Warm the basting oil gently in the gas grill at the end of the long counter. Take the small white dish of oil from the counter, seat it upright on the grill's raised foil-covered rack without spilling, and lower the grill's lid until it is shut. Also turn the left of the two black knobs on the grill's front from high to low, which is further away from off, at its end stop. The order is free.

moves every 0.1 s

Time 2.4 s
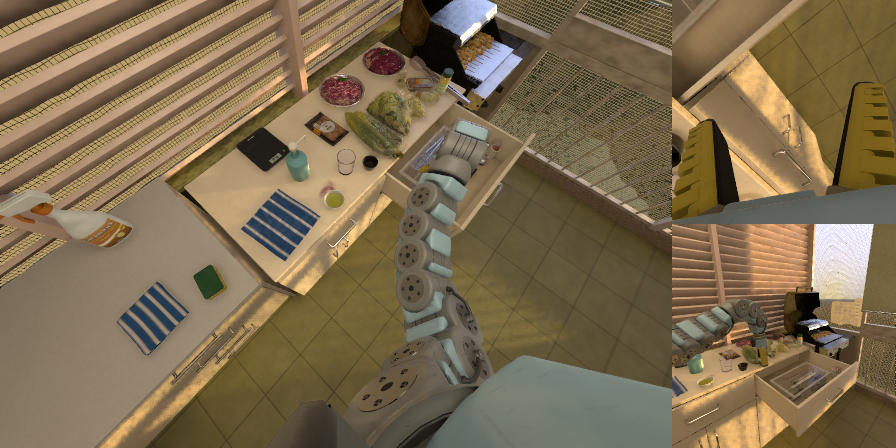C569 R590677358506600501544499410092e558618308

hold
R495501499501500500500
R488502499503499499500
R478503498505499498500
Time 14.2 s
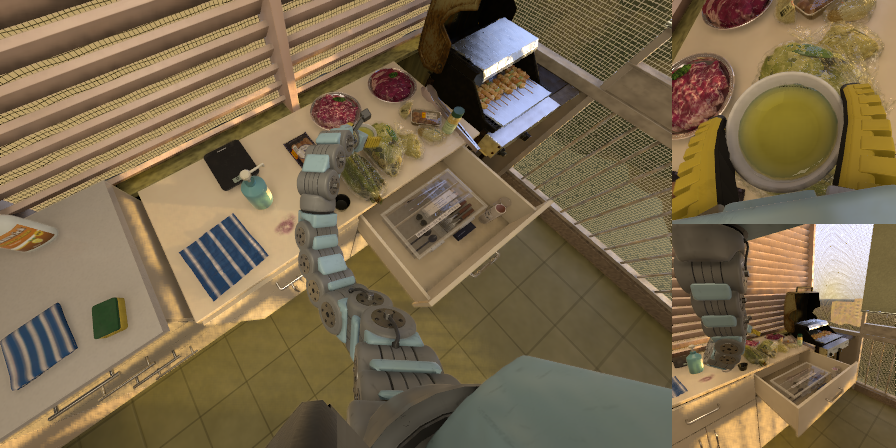C569 R527653393545557569584500445083e490638296

B485433521
B483432522
B481431522
B480430522
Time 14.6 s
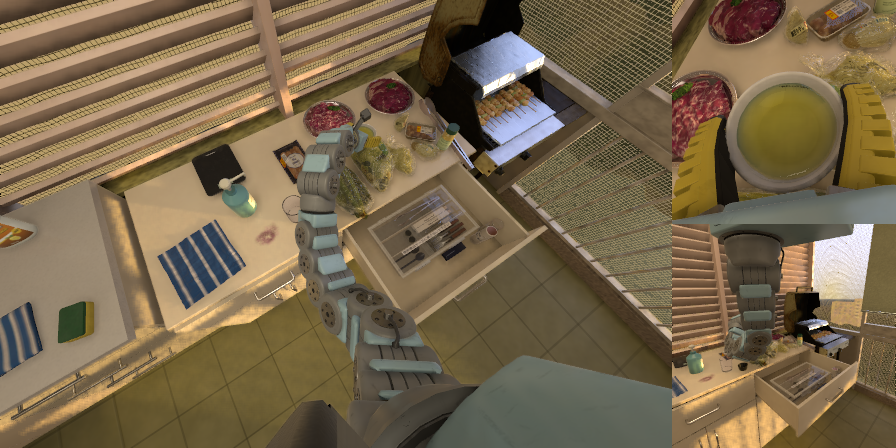C569 R527653393545557569584500445083e490638296

B479430522
B477430523
B475430523
B474430523
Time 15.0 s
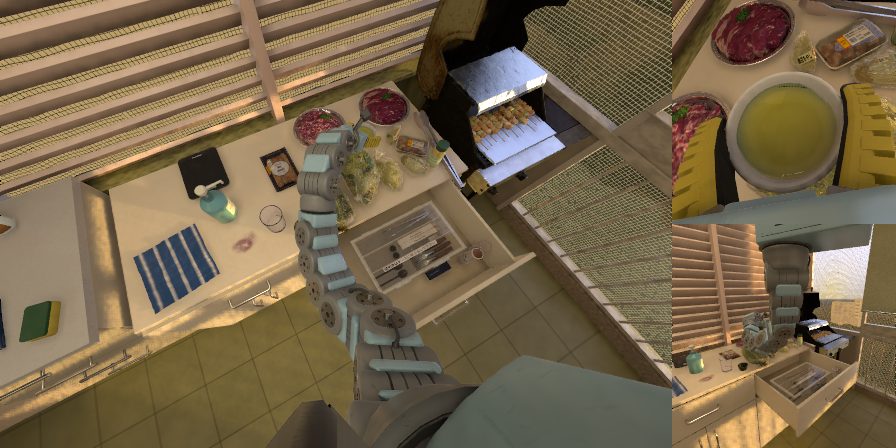C569 R527653393545557569584500445083e490638296

B474430523
B472431523
B470432522
B470433522
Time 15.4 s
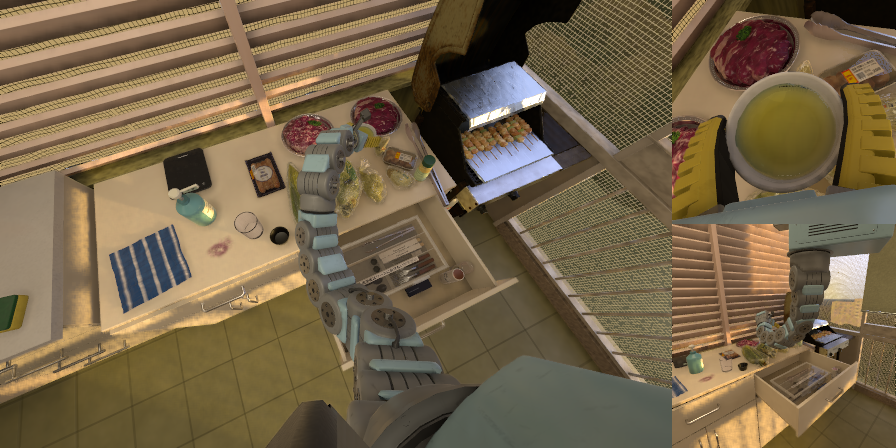C569 R527653393545557569584500445083e490638296

B470434522
B468435522
B467437522
B467438522
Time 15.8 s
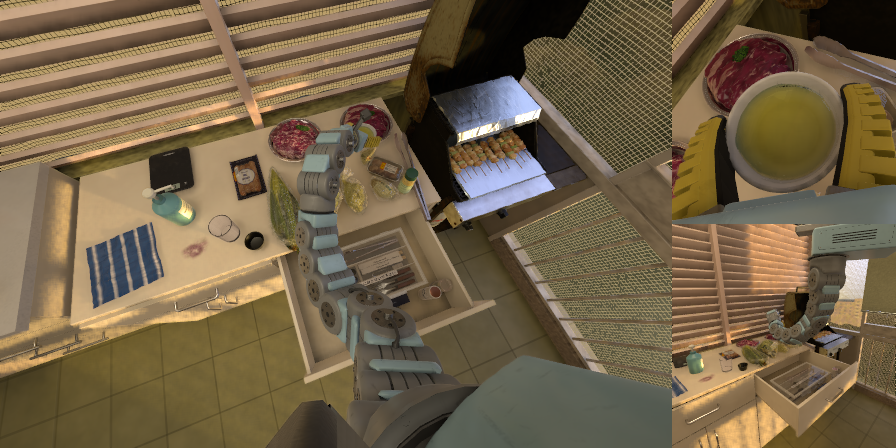C569 R527653393545557569584500445083e490638296

B467440521
B467442520
B467444520
B466447520
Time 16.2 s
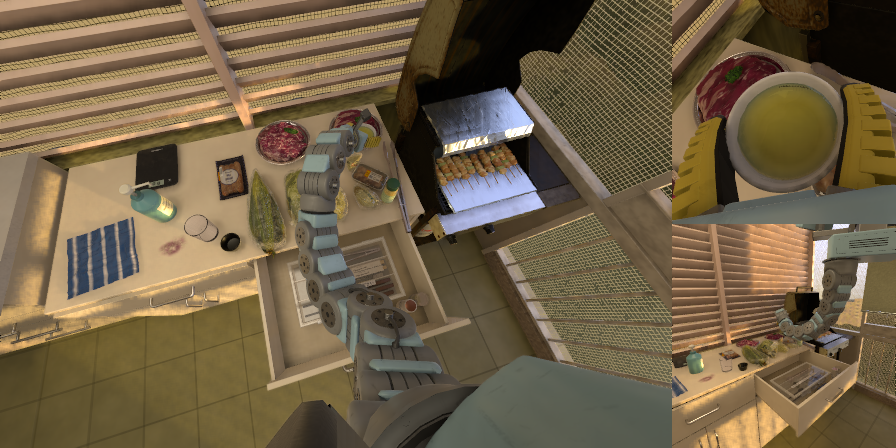C569 R527653393545557569584500445083e490638296

B466449519
B468451518
B468453518
B469456517
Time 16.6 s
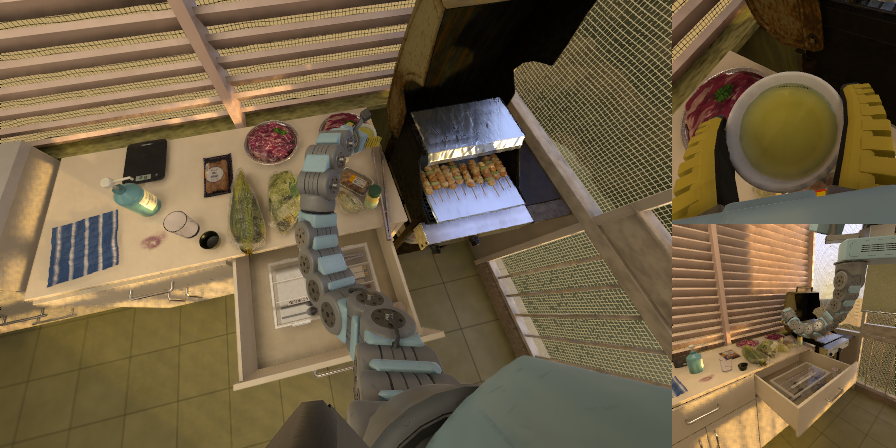C569 R527653393545557569584500445083e490638296

B470458516
B470461516
B471463515
B473466514
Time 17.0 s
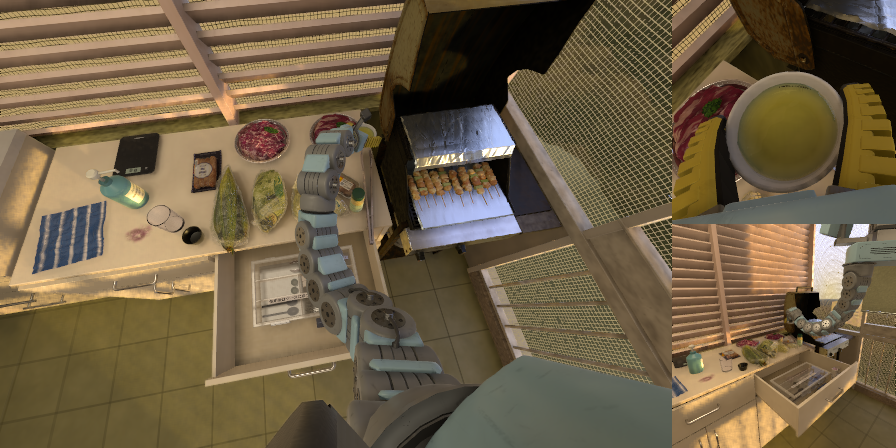C569 R527653393545557569584500445083e491638297

B475469513
B477471512
B478473511
B479476510
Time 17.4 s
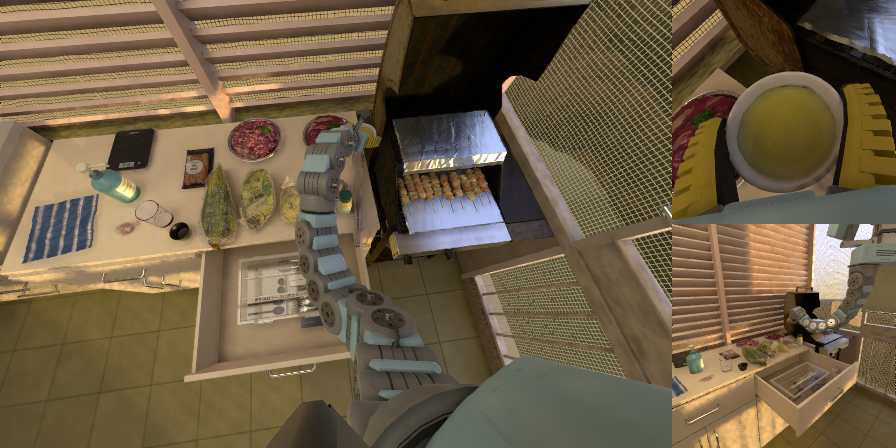C569 R527653393545557569584500445083e490638296

B481479509
B484481508
B486484507
B487487506
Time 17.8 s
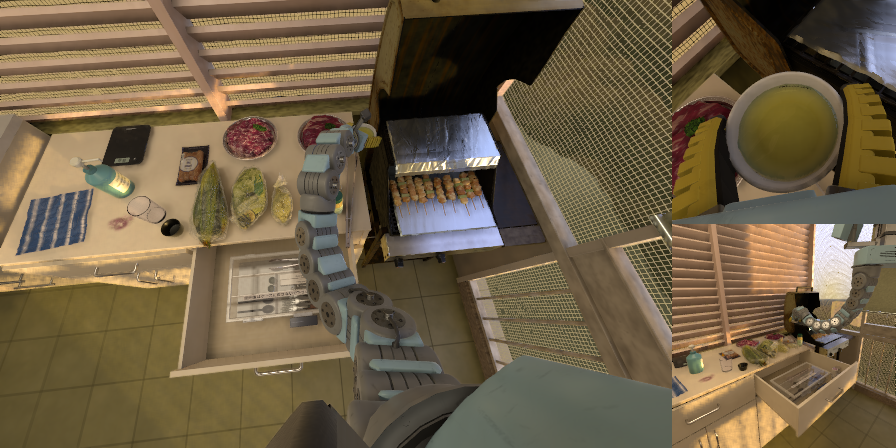C569 R527653393545557569584500445083e490638296

B489489505
B492491504
B495493503
B497496501
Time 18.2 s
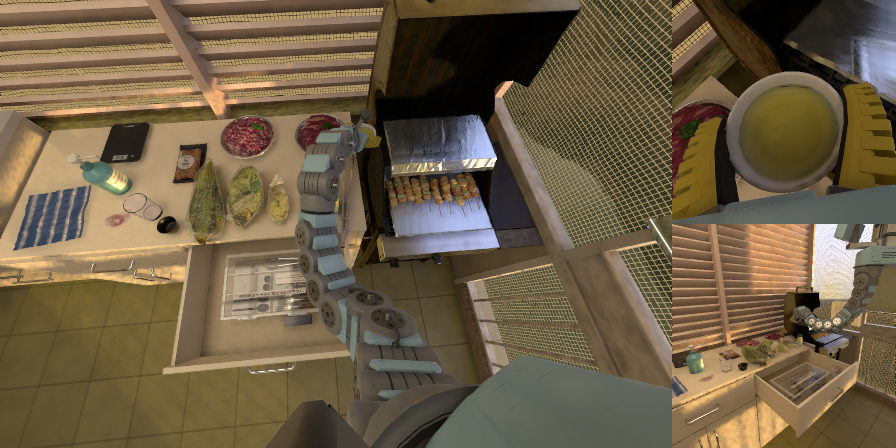C569 R527653393545557569584500445083e490638296

hold
hold
hold
hold
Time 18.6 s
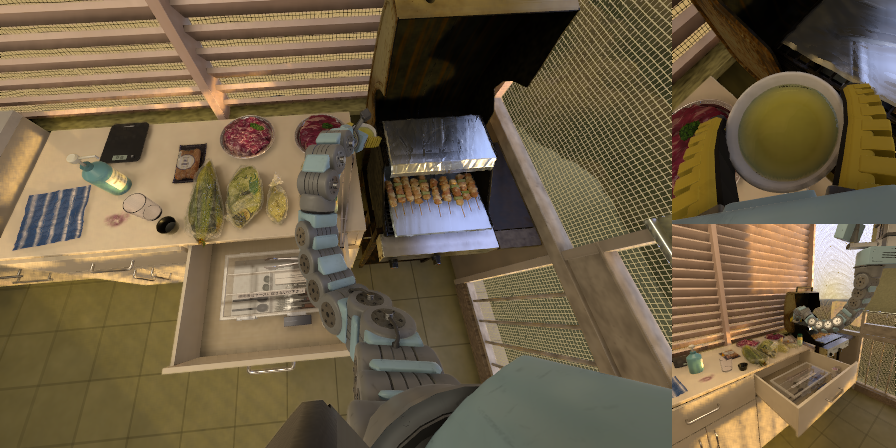C569 R527653393545557569584500445083e490638296

hold
hold
hold
hold
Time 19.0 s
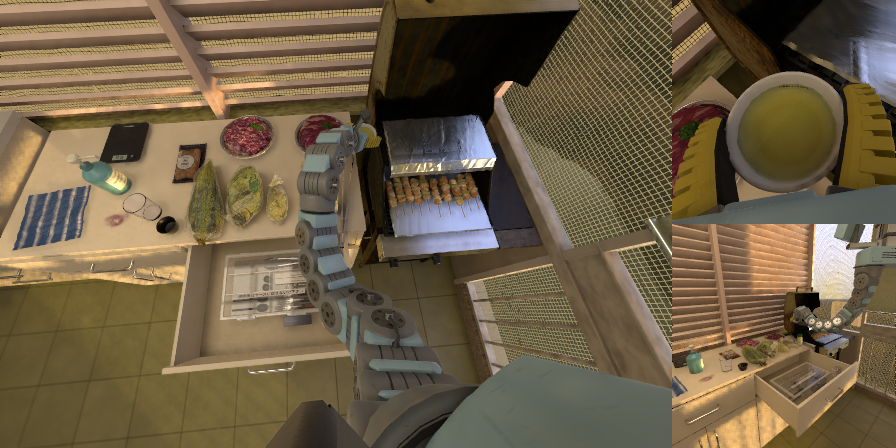C569 R527653393545557569584500445083e490638296

hold
R506500502500501500500
R513500505500503500500
R522500507500503500500
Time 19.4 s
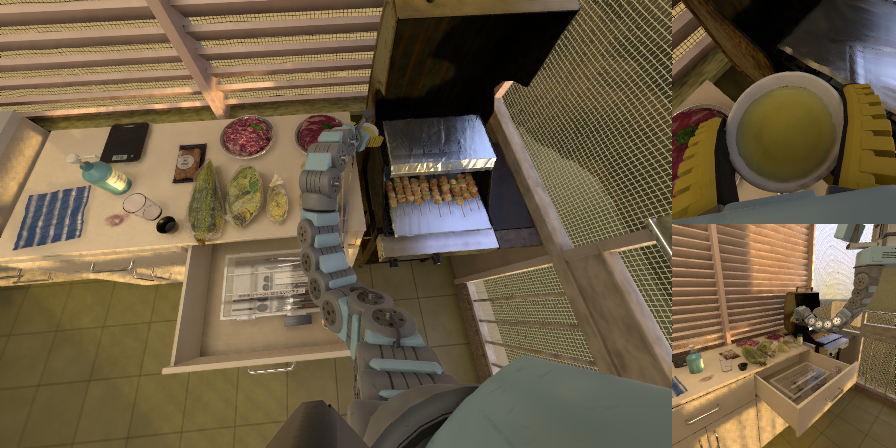C569 R530653394546557568582500443083e491638298

R530500506500503500500
R541500505500504500500
R548500506500504500500
R551500506500503500500
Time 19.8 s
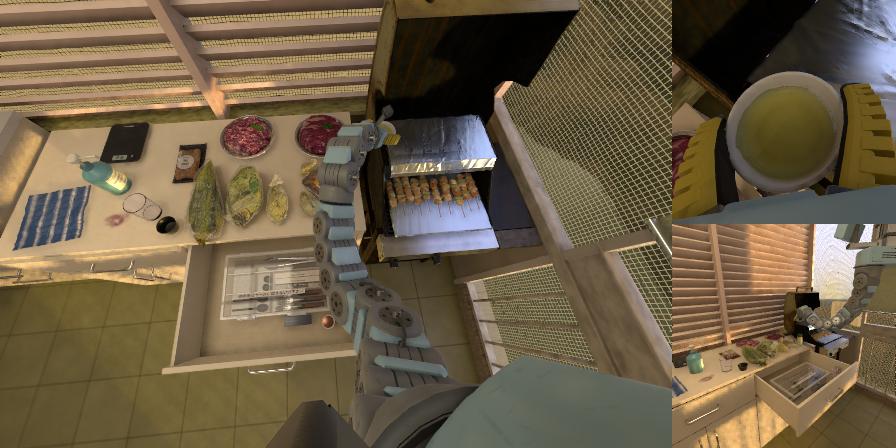C569 R547654397550557565579500439083e503639303

R551500505500503500500
R553501504500503500500
R553502504501503500500e535497509
R550504503501503500500
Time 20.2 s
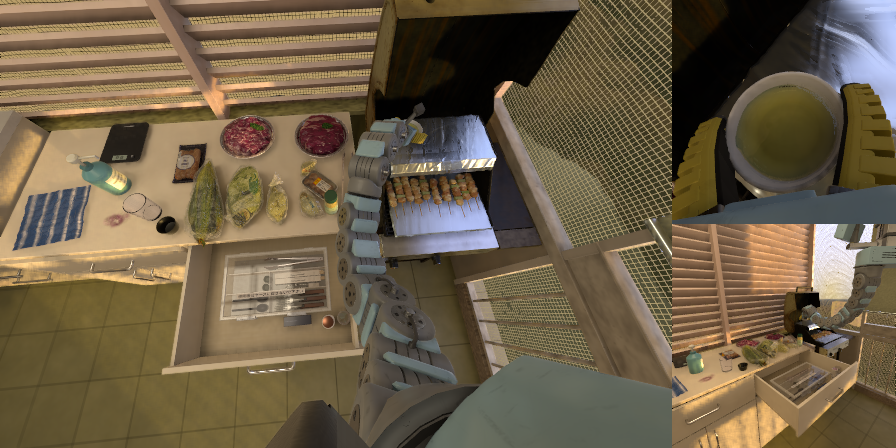C569 R570654399554557562576500435083e519638308

R547506503500503500500
R542507501500503500500
R534508501500503500500
R521509501500502500500
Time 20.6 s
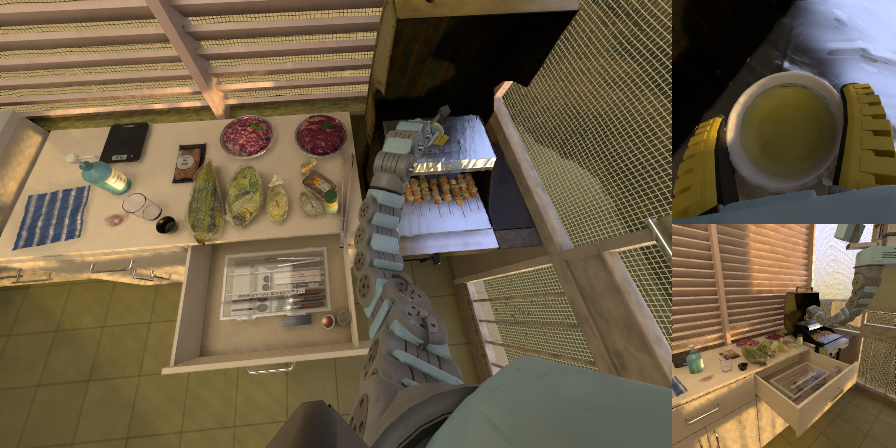C569 R589658400557557559572500431083e532638310

R512507501500502500500
R505504500
hold
hold
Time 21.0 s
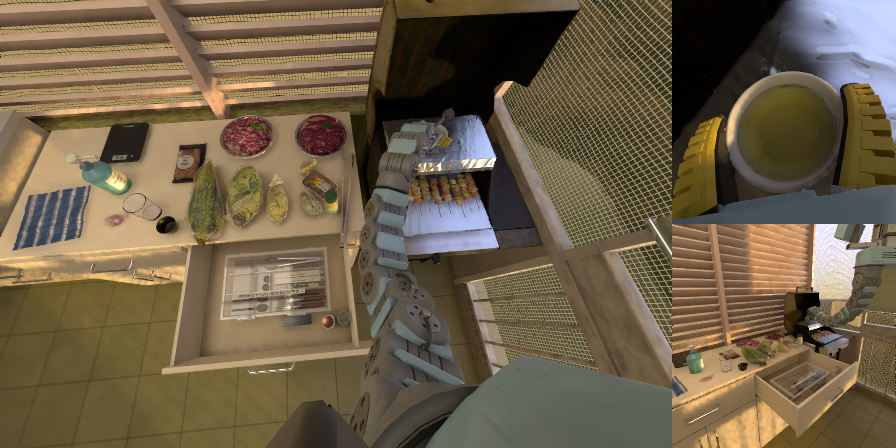C569 R592660400558557558571500430083e535638311

hold
hold
hold
R499499501
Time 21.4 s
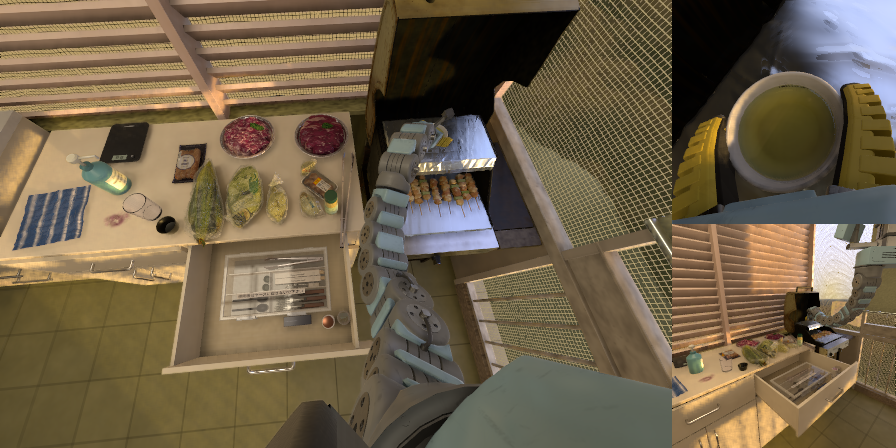C569 R592660400558557558571500430083e535638311

hold
hold
hold
hold
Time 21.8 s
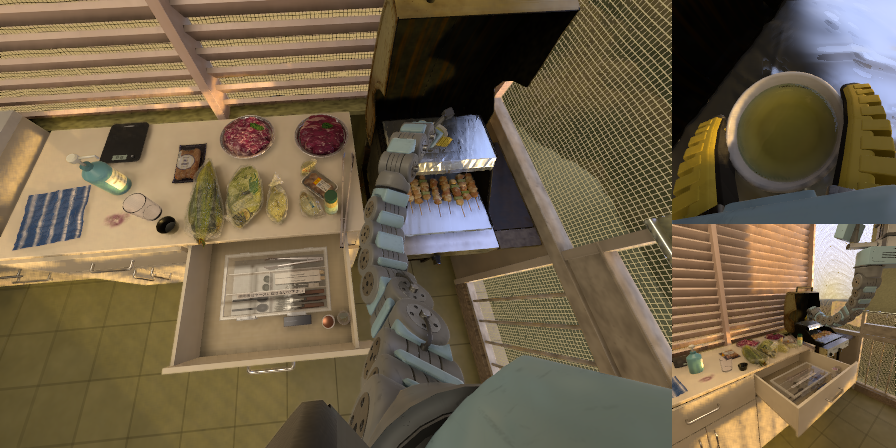C569 R592660400558557558571500430083e535638311

hold
R500500500
R500503500
R500505500
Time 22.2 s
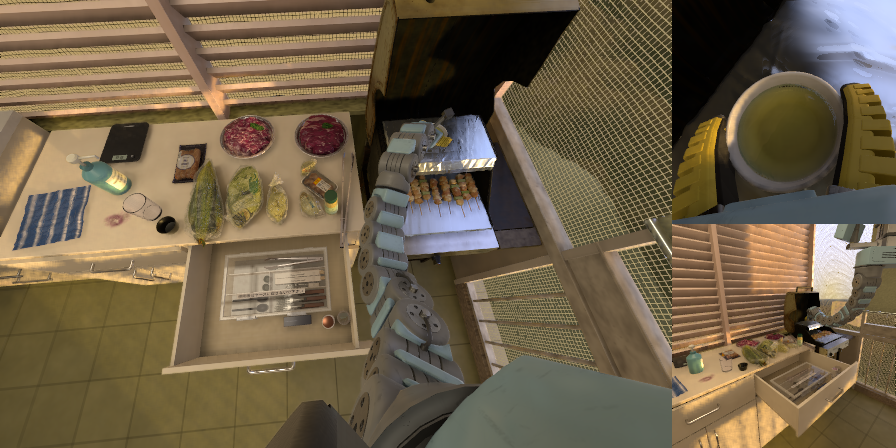C569 R592660400558557558571500430083e535638311

R500505500
R500505500
R500506500
R500506500
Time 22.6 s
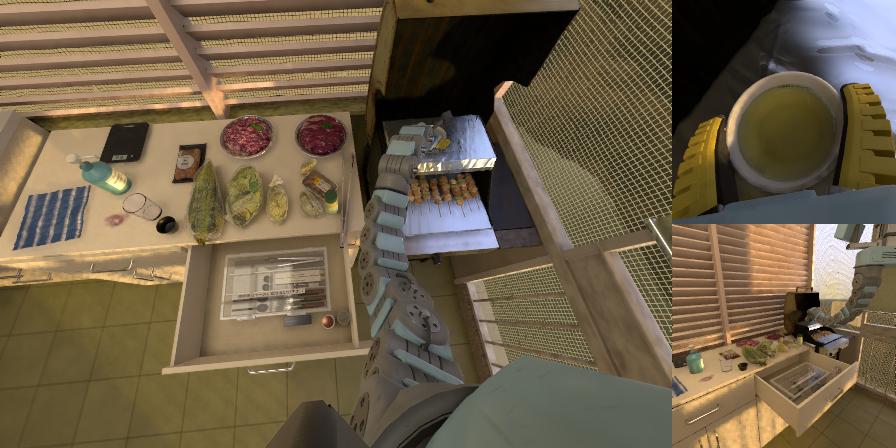C569 R592663400558557558571500430083e535640310

R500505500
R500506499
R499509499
R500500499499500500500
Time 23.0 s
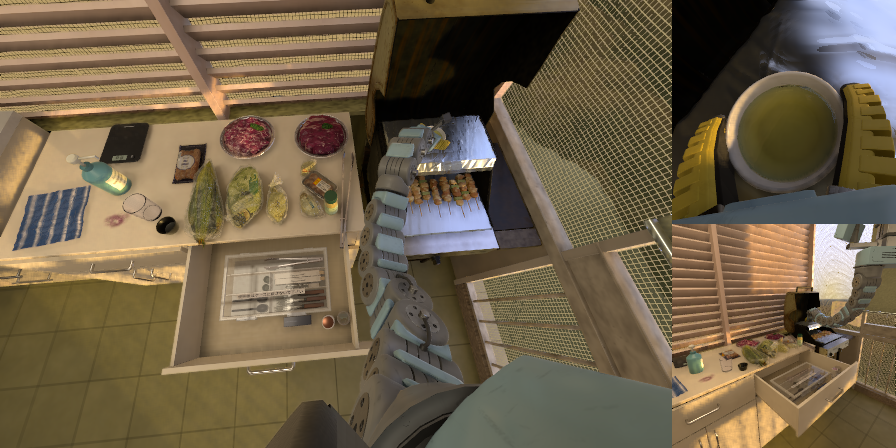C569 R592663401558556559571501430083e535641310

hold
hold
R500500500
hold
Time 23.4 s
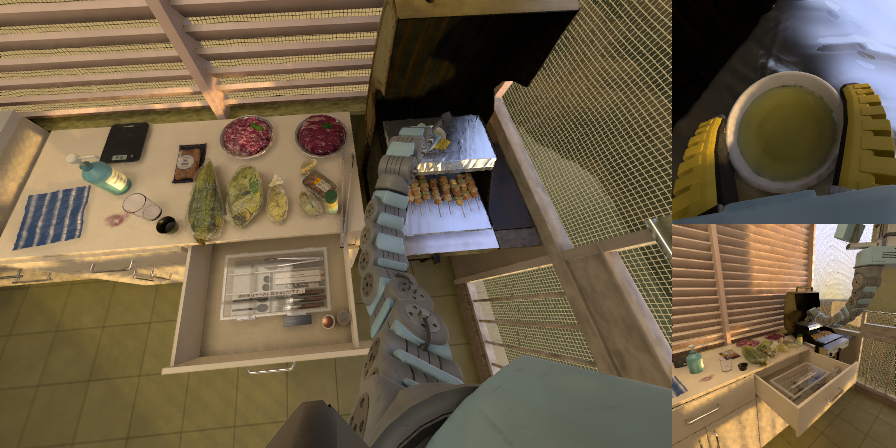C569 R592663400558557559571500430083e535640310

hold
hold
hold
R500500500500500500510
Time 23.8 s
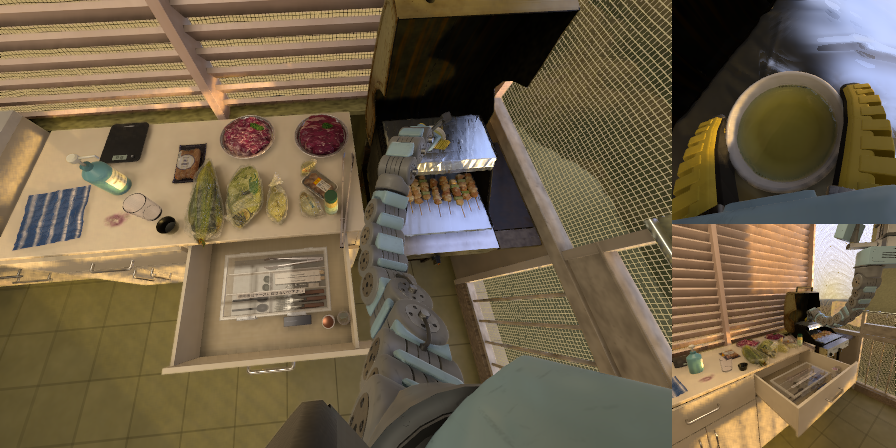C569 R592663400558557558571500430083e535640310

hold
hold
hold
hold
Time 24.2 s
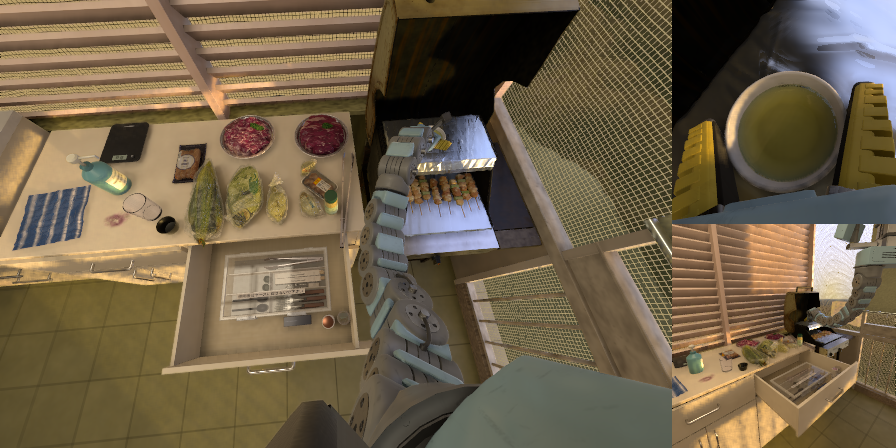C569 R592663400558557559571500430092e535640310

hold
hold
hold
R501501499
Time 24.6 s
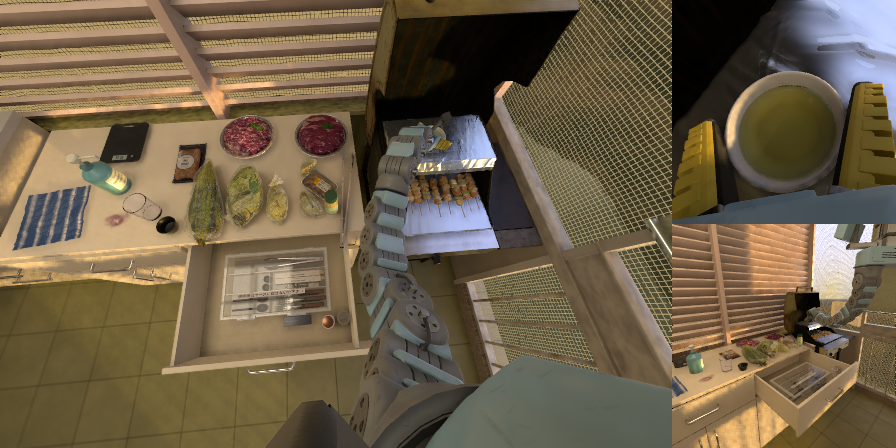C569 R592663400558557559571500430092e535640310

hold
hold
hold
R496494496
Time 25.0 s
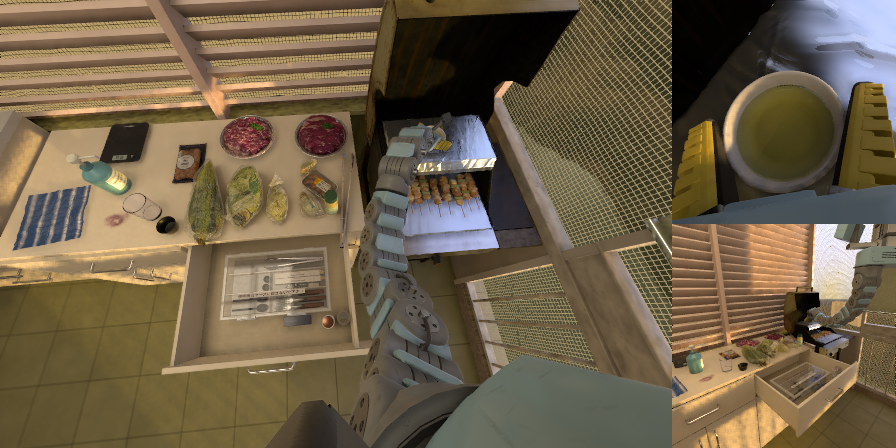C569 R592664400558557559571500430092e535640310

R491488491
R484480485
R481472482501501501500
R482463484503502504500
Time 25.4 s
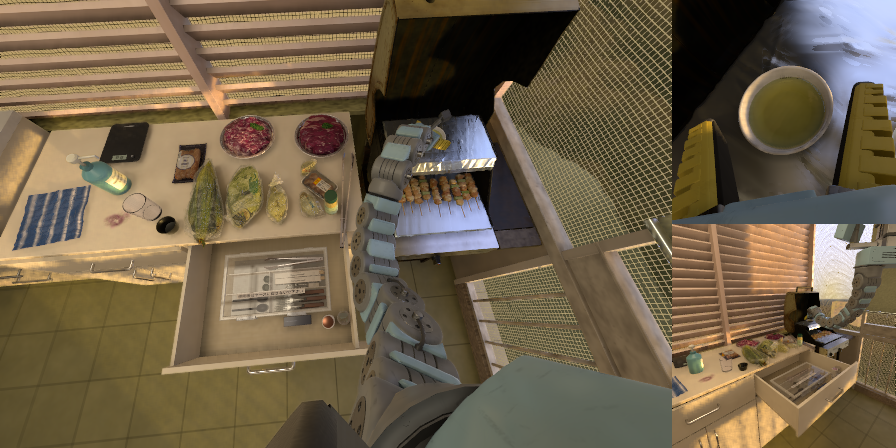C569 R586655394557557559571501430092e528639307

R488453490505503505494
R494447497506504506500e490471510
R497446501506505506484e495467514
R500447504506505507500
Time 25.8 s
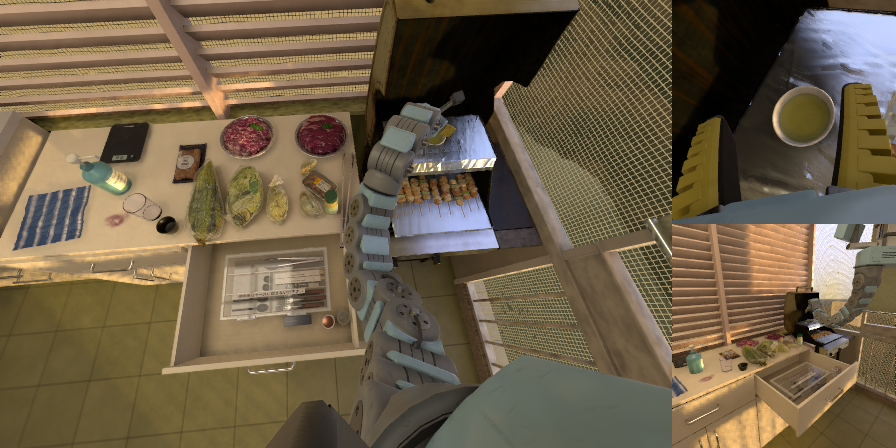C569 R583633391555557561567513427077e524628310

R501446506507504507489
R502446508508504507500e504460515
R503448508508504508488e506460515
R504447510509504509500
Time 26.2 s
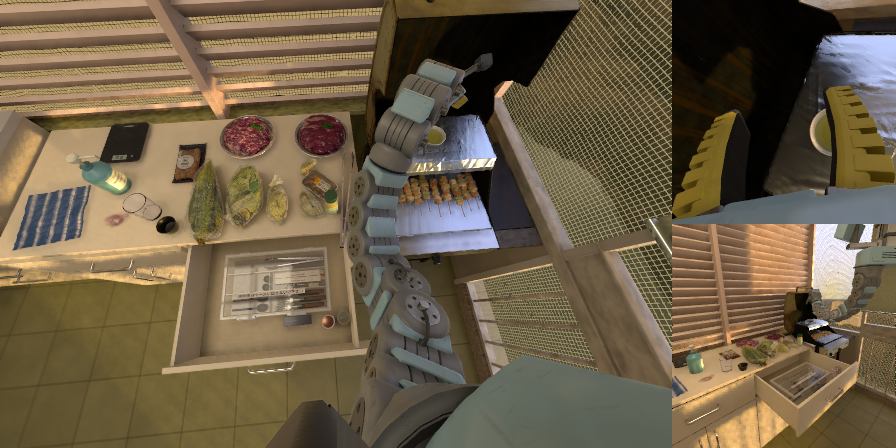C569 R583609394553555565560530426058e527612317

R505448511509505509493
R505448512510506510500
R505449513511506511500
R506453513511505511500
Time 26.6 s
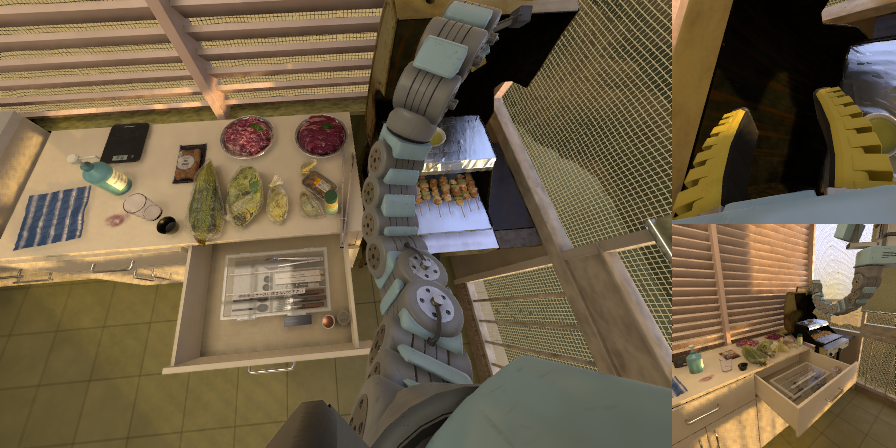C569 R586587400550553568547549427051e534595323

R505458515511505511500
R505465515512506511500
R505468514512506511500
R504475514511505511500
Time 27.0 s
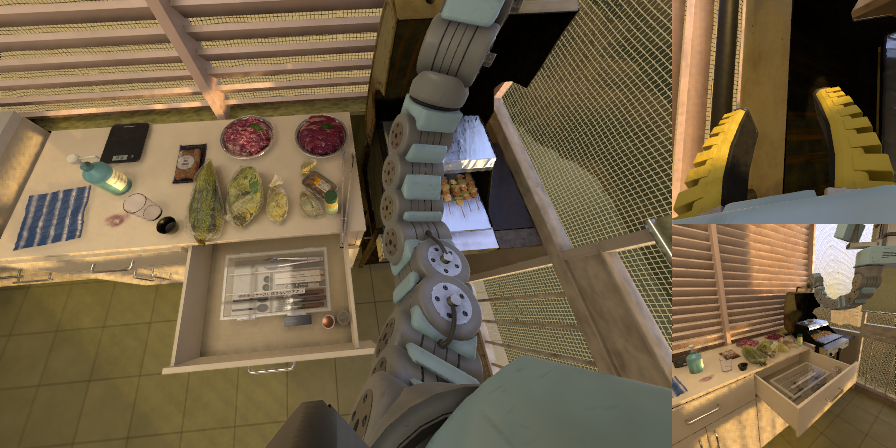C569 R588570406548550572530568433051e542582326

R505479514512505511500
R504483514513505511500
R503489514512505511500
R502494512510505509500
